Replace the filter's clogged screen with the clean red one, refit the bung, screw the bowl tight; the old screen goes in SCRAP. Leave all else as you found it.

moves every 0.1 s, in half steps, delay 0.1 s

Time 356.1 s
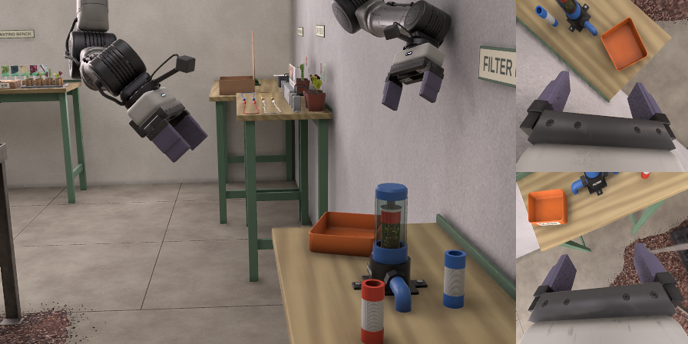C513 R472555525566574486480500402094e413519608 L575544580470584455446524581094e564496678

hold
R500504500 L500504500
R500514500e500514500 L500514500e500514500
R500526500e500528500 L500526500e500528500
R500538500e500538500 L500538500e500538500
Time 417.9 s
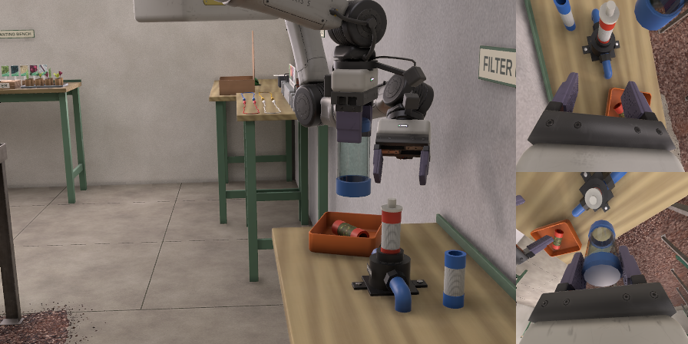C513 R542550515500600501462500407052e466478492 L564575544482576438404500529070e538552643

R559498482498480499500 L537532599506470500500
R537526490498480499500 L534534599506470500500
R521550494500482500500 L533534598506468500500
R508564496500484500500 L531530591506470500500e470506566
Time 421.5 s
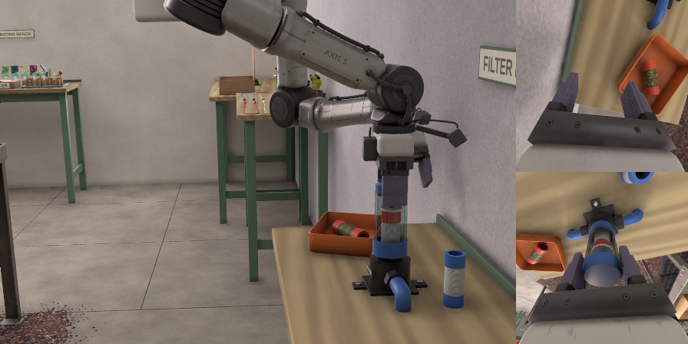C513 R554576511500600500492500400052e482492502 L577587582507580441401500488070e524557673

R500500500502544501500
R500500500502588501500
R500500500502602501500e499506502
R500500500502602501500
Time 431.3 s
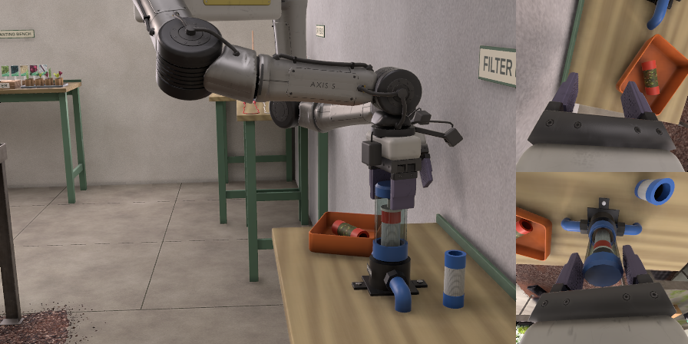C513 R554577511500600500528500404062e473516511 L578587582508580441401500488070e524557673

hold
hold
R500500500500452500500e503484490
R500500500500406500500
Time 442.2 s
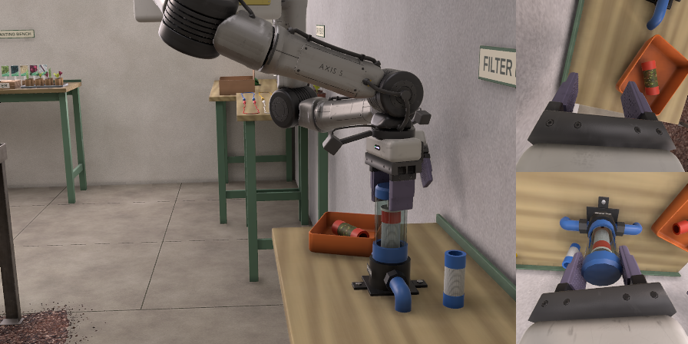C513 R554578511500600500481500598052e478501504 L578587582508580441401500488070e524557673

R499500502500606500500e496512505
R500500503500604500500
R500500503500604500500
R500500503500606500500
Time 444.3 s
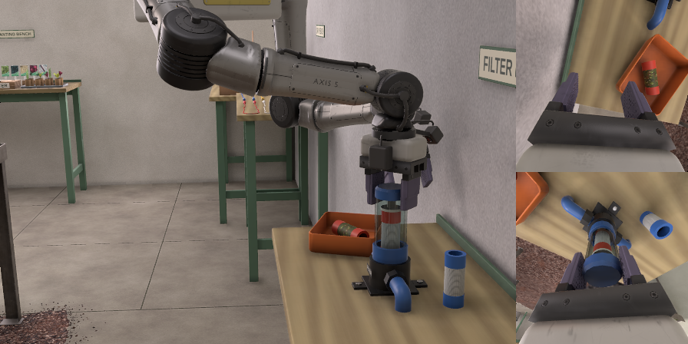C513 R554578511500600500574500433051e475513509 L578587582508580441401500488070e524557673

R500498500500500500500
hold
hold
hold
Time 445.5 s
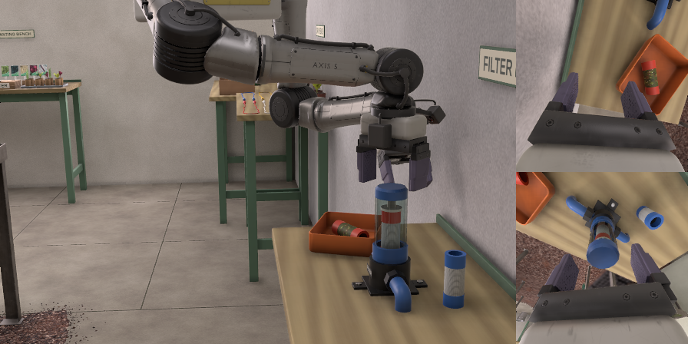C513 R554567512500600500570500429090e473510507 L578587582507580441401500488070e524557673

R479452534
R475464539
R479478534
R485488521
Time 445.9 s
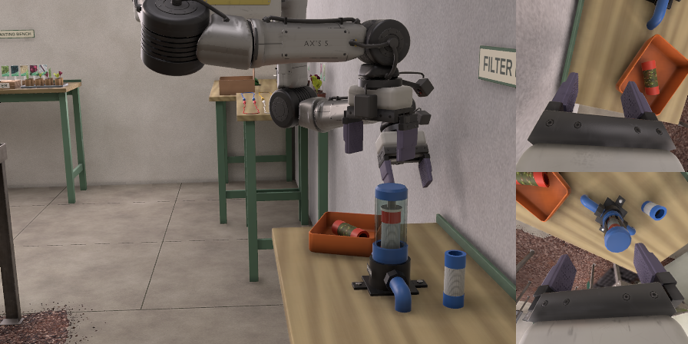C513 R549557519500600500568499427094e468507503 L577587582507580441401500488070e524557673

R494496510
hold
R500500500
hold
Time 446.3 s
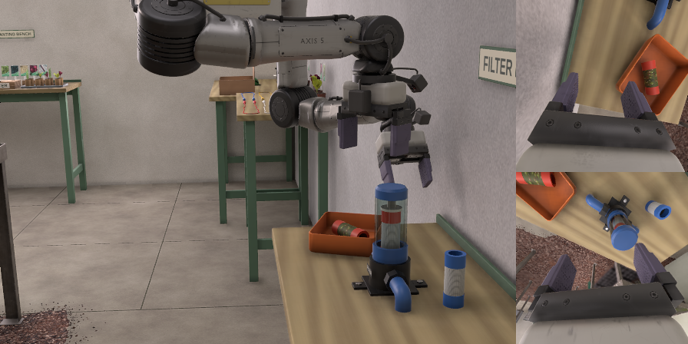C513 R548557521500600500568500427094e468507503 L577587582507580441401500488070e524557673

hold
hold
hold
hold
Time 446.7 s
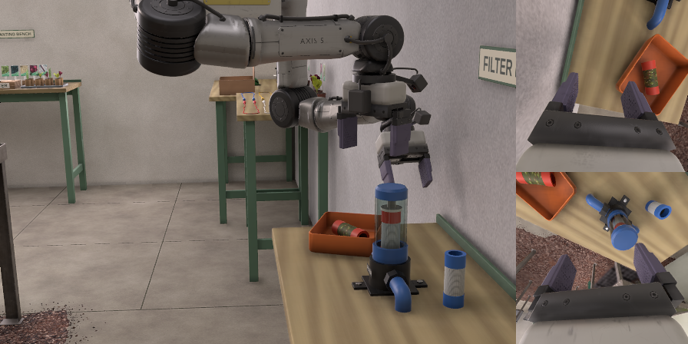C513 R548557521500600500568500427094e468507503 L577587582507580441401500488070e524557673

hold
hold
hold
hold
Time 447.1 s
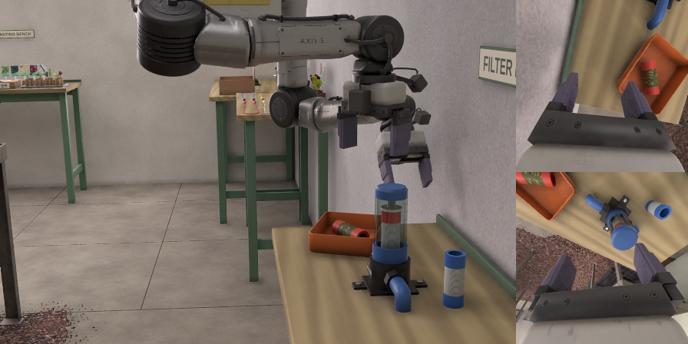C513 R548557521500600500568500427094e468507503 L577587582507580441401500488070e524557673

done
